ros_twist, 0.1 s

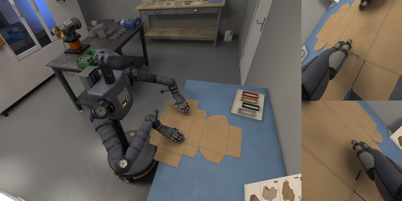R 462 -90 807, 3 0 -100, 99 10 3, 30, tips 55 104 74, 27 143 97, 4 154 102, -18 145 97, -40 121 88. L 464 192 820, 1 -1 -100, -77 63 -1, 26, tips 56 -104 74, 27 -143 97, 7 -145 110, -18 -145 98, -39 -121 88. Base. Camera 676 -713 1783, -33 66 -67, 93 34 -12

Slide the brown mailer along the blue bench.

right_twist: {linear: {x: 0.000, y: 0.000, z: 0.000}, angular: {x: 0.00, y: 0.00, z: 0.00}}
right_gripper: {position: 0.026}
right_thumb: {thumb_x: 0.000, thumb_y: 0.000, thumb_z: 0.000}
right_index: {index_x: 0.000, index_y: 0.000, index_z: 0.000}
right_middle: {middle_x: 0.000, middle_y: 0.000, middle_z: 0.000}
right_ring: {ring_x: 0.000, ring_y: 0.000, ring_z: 0.000}
right_little: {little_x: 0.000, little_y: 0.000, little_z: 0.000}
left_twist: {linear: {x: 0.046, y: -0.040, z: -0.037}, angular: {x: 0.01, y: -0.10, z: 0.20}}
left_gripper: {position: 0.025}
left_thumb: {thumb_x: 0.000, thumb_y: 0.000, thumb_z: 0.000}
left_index: {index_x: 0.000, index_y: 0.000, index_z: 0.000}
left_middle: {middle_x: -0.015, middle_y: -0.041, middle_z: -0.032}
left_ring: {ring_x: 0.000, ring_y: 0.000, ring_z: 0.000}
left_little: {little_x: 0.000, little_y: 0.000, little_z: 0.000}
cmd_vel: {linear: {x: 0.000, y: 0.000}, angular: {z: 0.00}}
